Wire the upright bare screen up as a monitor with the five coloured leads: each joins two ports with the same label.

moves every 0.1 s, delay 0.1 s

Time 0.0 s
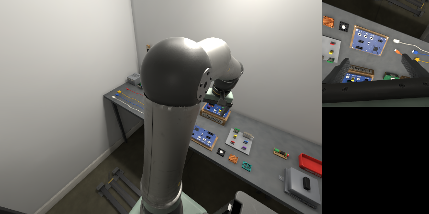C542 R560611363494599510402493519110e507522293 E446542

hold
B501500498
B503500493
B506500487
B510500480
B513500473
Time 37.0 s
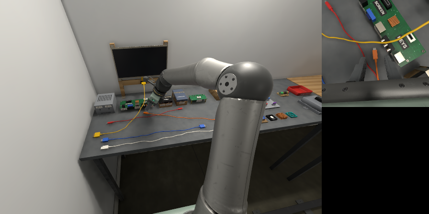C540 R483621395453587513527500596038e545536312 E490540

R492521502499498498500
R494517500499499498500
R495516501
R496514501
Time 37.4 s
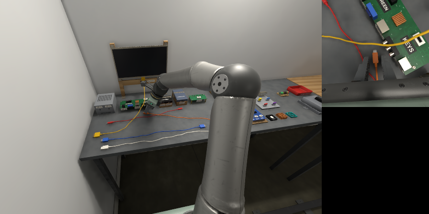C540 R480630395456589510524501597025e544539317 E490540

R498508500
hold
hold
hold
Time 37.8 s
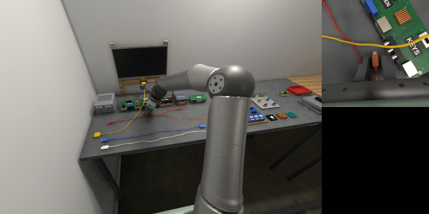C540 R479633395456589510524501597025e543540318 E490540

R500500500500500500475
hold
hold
hold
R500492500
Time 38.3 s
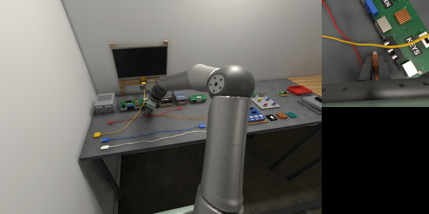C540 R479633395456589510524501597011e543540318 E490540

R500480500
R506471500500505500500
R516468500500514500500
R528474500501522501500
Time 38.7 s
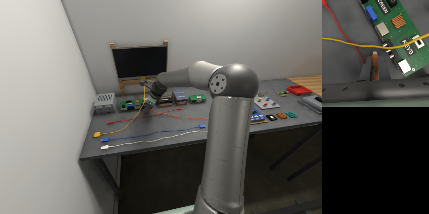C540 R481623396456589513530501595011e543535311 E490540

R538485500501530501500
R544494501501534501500
R546498500501535501500
R546502500501534500500
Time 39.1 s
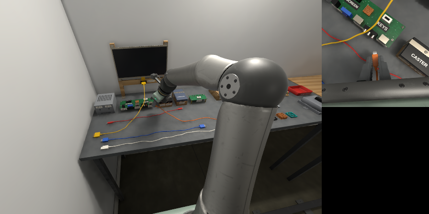C540 R498617396466588533569500572011e541528296 E490540

R544505500501534500500
R535508504501531500500
R523510510501524500500
R511512516501517500500
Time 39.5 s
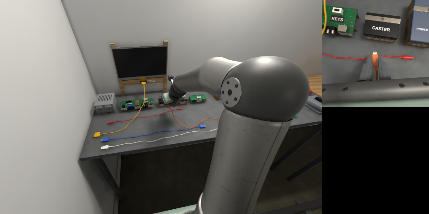C540 R515620397484587546595500532011e537526292 E490540

R502511518500511500500
R498508514500505499500
R498503507500502499500
hold
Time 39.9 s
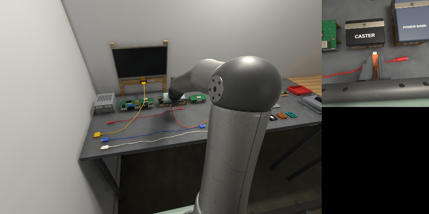C540 R516624403492587549598499518011e535528298 E490540

hold
hold
R501499503500500501500
R501499506
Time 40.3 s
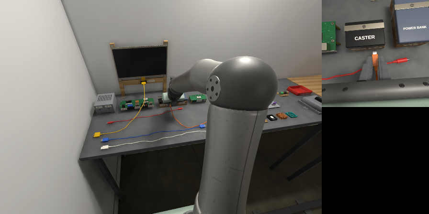C540 R516624404492587549598499518011e535528298 E490540

R500499507
R499500507
R499500508
R498500509
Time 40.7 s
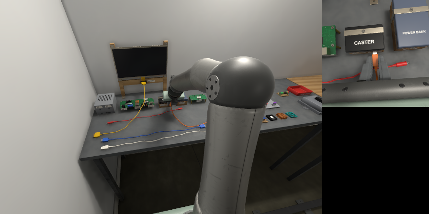C540 R516624407491587548598500518011e535529300 E490540

R498500512
R498500514
hold
hold
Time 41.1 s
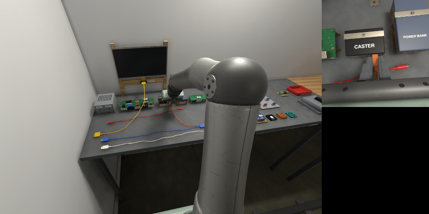C540 R515623409491588546598500518011e535530303 E490540

R500500505
R500501500
R501500499
hold
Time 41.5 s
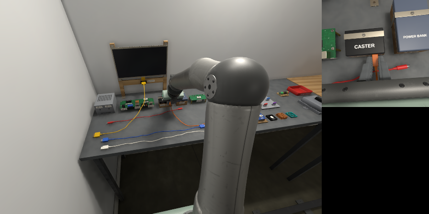C540 R515624408491587549598500518011e535530301 E490540

R501500499
R501500499500500500500
hold
R501500499500500500512
hold
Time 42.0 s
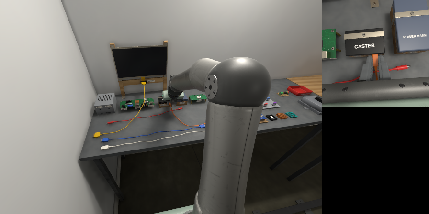C540 R516624408491587549598501518023e535529301 E490540

R500498498
R501487492
R506476486500502500500
R523476483500512500500
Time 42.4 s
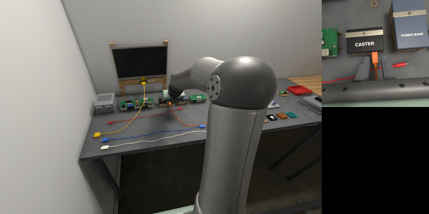C540 R517618405491587549599500517023e535527296 E490540

R540484482499523500500
R553492482499531500500
R560497484500535500500
R563499484500537499500
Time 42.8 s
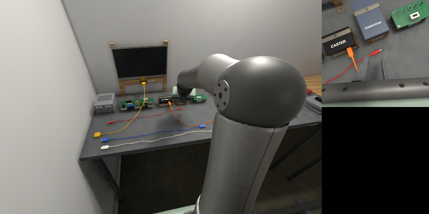C540 R539614397512587548597501474023e534525287 E490540

R563499483500538499500
R563499482500538500500
R562500482499537500500
R560500482499536499500
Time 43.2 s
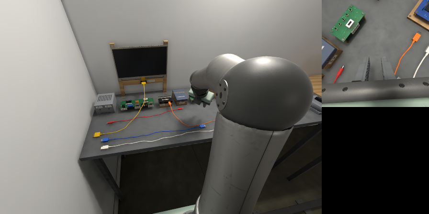C540 R566613389536587533567500426023e535525288 E490540

R555500484500534499500
R542499487500527500500
R529500490500518500500e507504510
R514499495500509499500
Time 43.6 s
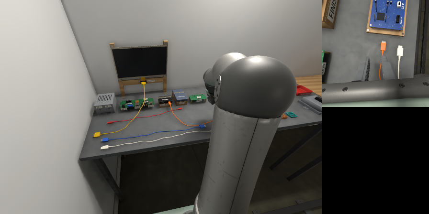C540 R585613383546587516532500405023e537526293 E490540

R505500499
R499500501500500500500
hold
R501502500500500500505
R506512499500502500500
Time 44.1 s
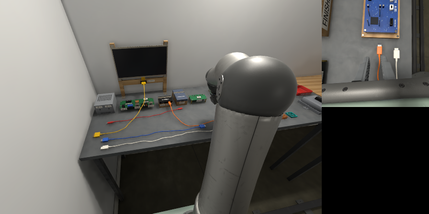C540 R586613383547587515530500405023e537527294 E490540

R511523499500505500500
R514529499500506500500
R514530498500506500500
R511525498500504500500
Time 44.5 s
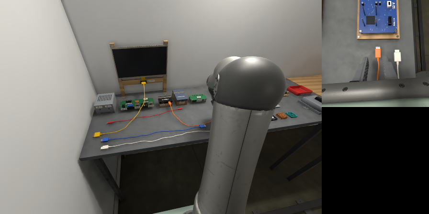C540 R591623382548587511523500403028e538530301 E490540

R508518499500502500500
R506515500
R504514501
R502509501
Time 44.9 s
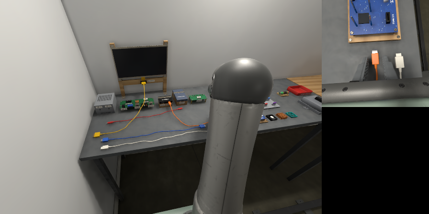C540 R595631382548587510520500402028e539532306 E490540

hold
hold
hold
R500500500500500500472
hold
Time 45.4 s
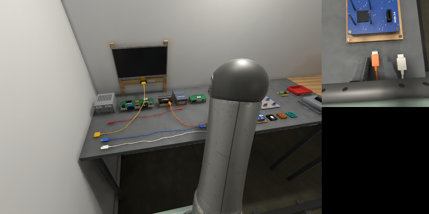C540 R595633382548587510520500402028e539532306 E490540

hold
hold
R500493500
R500481500
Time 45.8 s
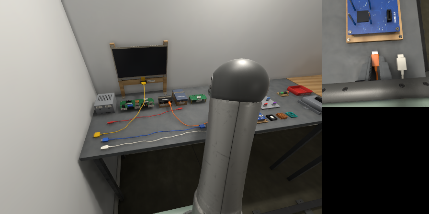C540 R595633382548587510520500402015e539532305 E490540

R494472502500496500500
R484469505500488500500
R473475508500480500500
R463485511500473500500
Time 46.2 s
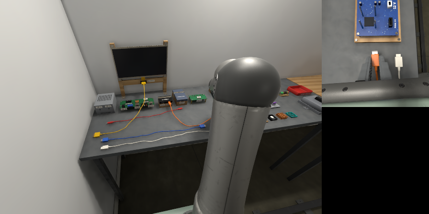C540 R590621384547587516532500405015e538528296 E490540

R456493514500468500500
R454496514500467500500
R454498514500467500500
R453499514500467501500
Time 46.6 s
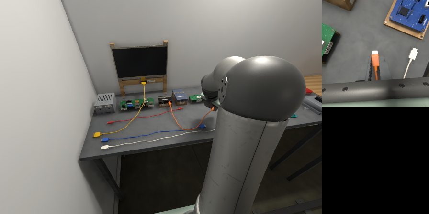C540 R571617390535587536572500431015e537525289 E490540

R452501514500466501500
R453503513500466500500
R456504513499468500500
R461506513499470500500
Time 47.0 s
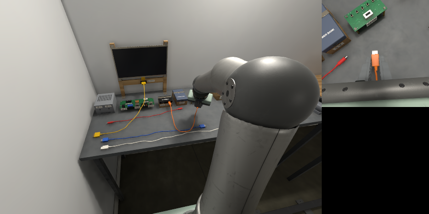C540 R550618395513587548597499475015e538525288 E490540

R469508515500474500500
R479509516501480501500
R487509517500485501500
R494509518500489500500
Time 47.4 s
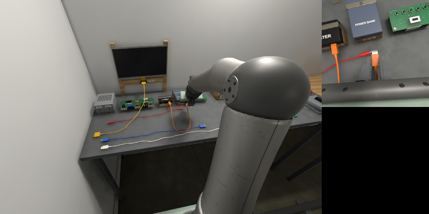C540 R538622402495587549600500509015e542527295 E490540

R497507514500493500500
hold
hold
hold
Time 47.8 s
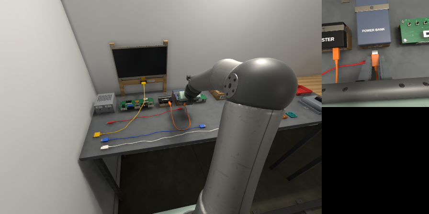C540 R537624407491587548598500518015e544529299 E490540

hold
R500499503501500499500
R500499507
R500500508
R499500508
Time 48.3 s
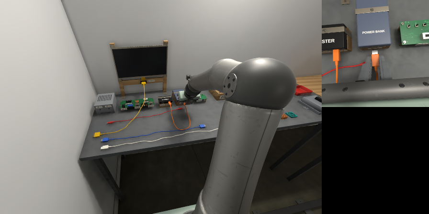C540 R537624409492587549598499518015e543530300 E490540

R498500508
R498500510
R498500512
R498500514
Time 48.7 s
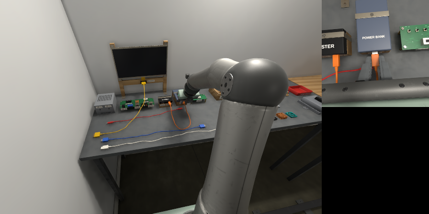C540 R537624411492588548598499518015e543531304 E490540

R498500512
R498500510
R499500505
R500500500
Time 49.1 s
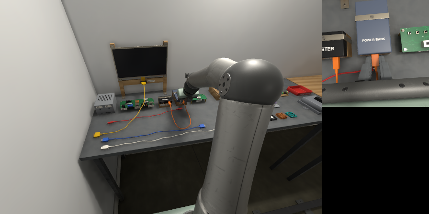C540 R536624412492588547598499518015e543531304 E490540

R500500499
hold
hold
R500500499500500500511
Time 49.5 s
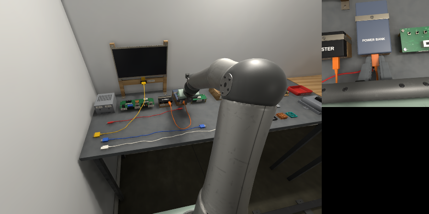C540 R537624412492587549598499518015e543531303 E490540

hold
hold
hold
R501494496
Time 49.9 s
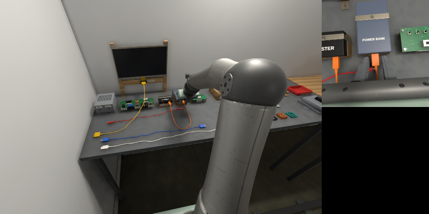C540 R537624411492587549598499518026e543531303 E490540

R502483490
R494477483497503500500
R480481477492510500500
R465490473487516501500
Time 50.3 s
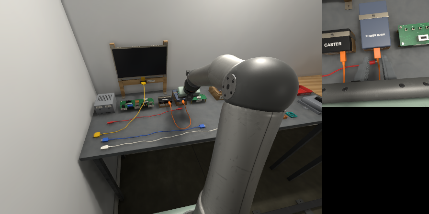C540 R533616405495589545599500511026e539527295 E490540

R454499472483520501500
R448504472481522502500
R445505472481523504500e486506516
R445505472481523506500
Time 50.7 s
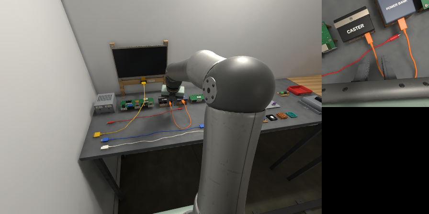C540 R511616392502598520598502479026e531528298 E490540

R445505473482523507500
R442505472483523509500
R442504472483523511500
R442503473484523512500
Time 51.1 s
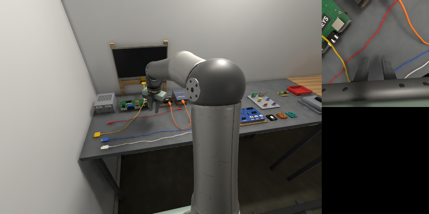C540 R486618380492599494584504446026e525531304 E490540

R441503474485523513500
R441502474485523513500
R441502475486523514500
R440502476488523516500
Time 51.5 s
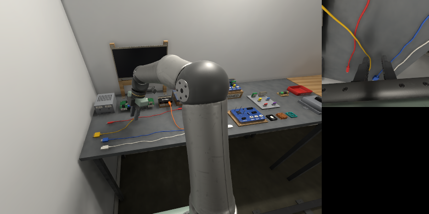C540 R460619368468593480559502419026e521533307 E490540

R440501477490523517500
R442501479492523517500
R445500480493522517500
R454500484495519515500
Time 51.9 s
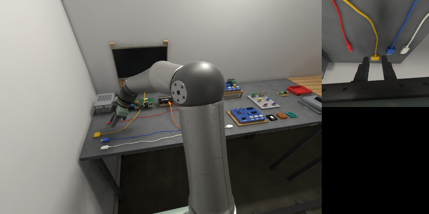C540 R435620358440578483529501404026e519533305 E490540

R467501490497514511500
R481501495499509507500
R493500498
R499499500500501501500
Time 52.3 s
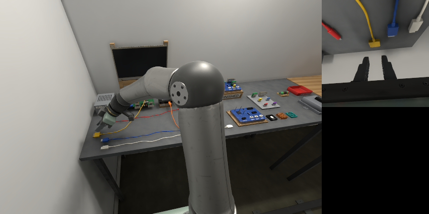C540 R425620355430571490514500401026e519532304 E490540

hold
hold
R496511500500497500514
R492521499501495500500
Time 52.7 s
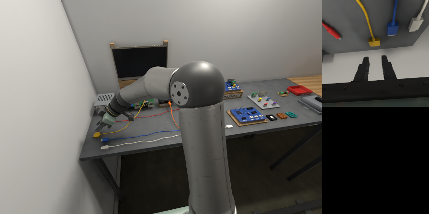C540 R424622355430571489516500401039e518533306 E490540

R491522499501495500500
R493517499500497500500
R495516500
R496514499
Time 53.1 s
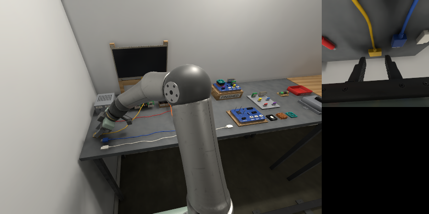C540 R421629354431571485521500402040e516537310 E490540

R498509499
hold
hold
R500500500500500500460
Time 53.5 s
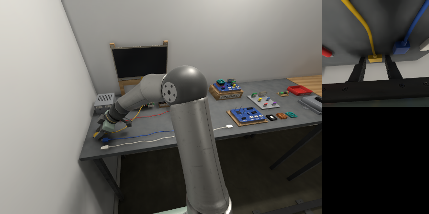C540 R420632354431571485521500402040e515538313 E490540

hold
hold
hold
R500498500
R500487500
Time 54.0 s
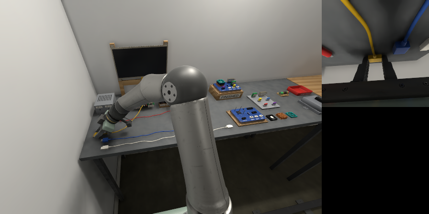C540 R420632354431571485521500402027e515538313 E490540

R500475501501499499500
R503468506503494495500
R507467512504488489500
R512472519507482483500
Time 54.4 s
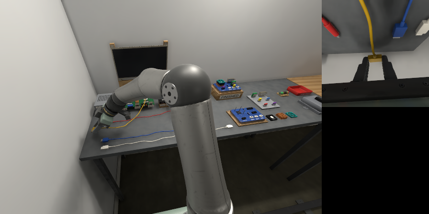C540 R422619357438577482530502405027e514535308 E490540

R515479525510479480500
R518485528512478479500
R519488529514477479500
R519492530516477481500
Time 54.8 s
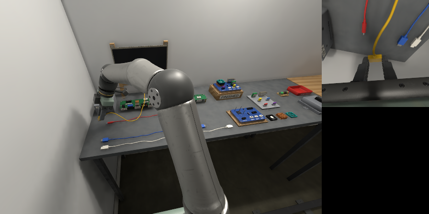C540 R430611369471594482560503420027e505541312 E490540

R519495531518477482500
R519498532520476484500
R519500533520476485500
R520500533521477487500
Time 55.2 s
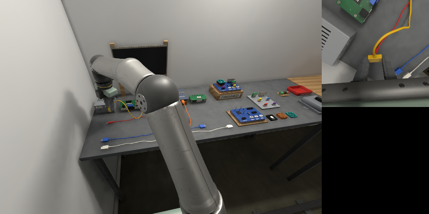C540 R438610383498600505585504448027e499544313 E490540

R520501533522477488500
R519500532523476490500
R519501532524476492500
R517502530524477495500
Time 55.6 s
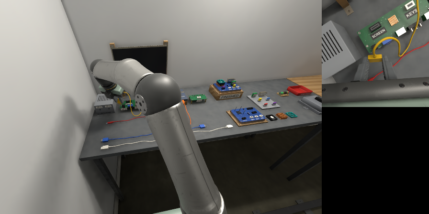C540 R447610397506591540598502482027e502539307 E490540

R515504529522479497500
R510507526519482498500
R505510523515485500500e506498500
R500512519511488501500e502501504
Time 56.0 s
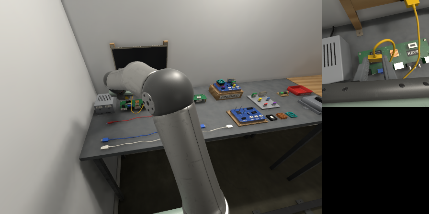C540 R451612409494576565600500510027e506536304 E490540

R499512516509492501500e498503504
R497507508505496501500e497502502
R499503502
hold
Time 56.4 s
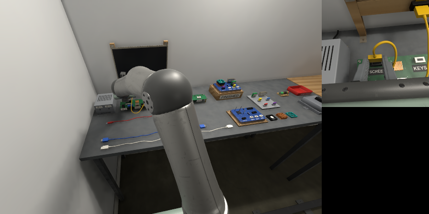C540 R451616413488571570598500517027e505537305 E490540

hold
R501503499500499500500
R502506499
R502508499
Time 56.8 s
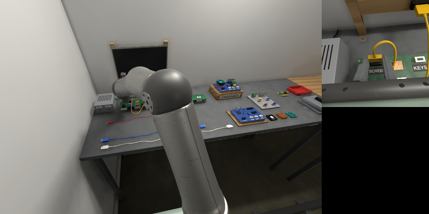C540 R451617413487570570598500518027e505537305 E490540

R500509499
R500509500
R500510499
R500513499
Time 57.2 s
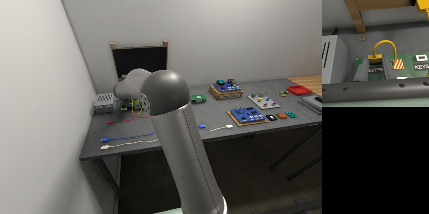C540 R451619413487570571598500518027e503537305 E490540

R500516500
R500515500
R500511500
R500506500
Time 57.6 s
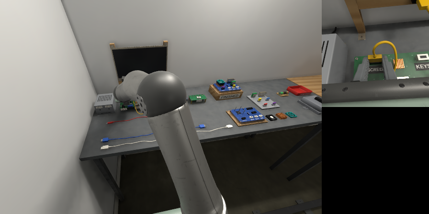C540 R451621413487569571598500518027e502538305 E490540

R500500500
R500499500498500499500
hold
hold
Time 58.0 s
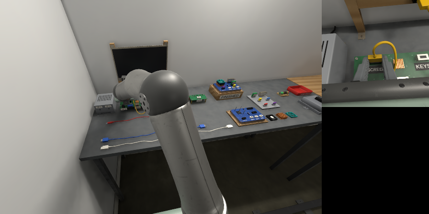C540 R451621413487571570598500518027e504537305 E490540

R500499499500500500511
hold
hold
hold
